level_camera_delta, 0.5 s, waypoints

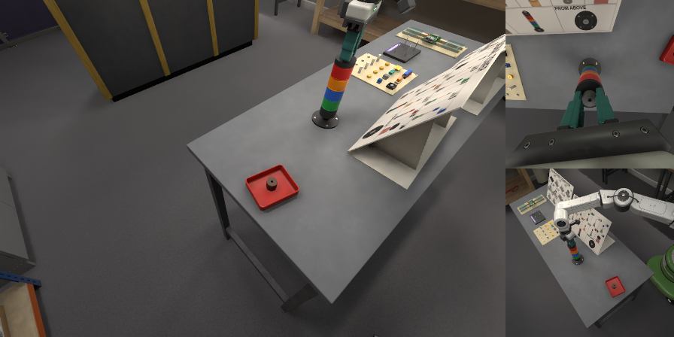R 260 308 612, 0 100 0, -59 0 -81, 25. Base. Head -36 54. Camera 546, 0 81 59, 100 0 0

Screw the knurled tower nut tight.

R500500500500537500494 B500500500 E500500
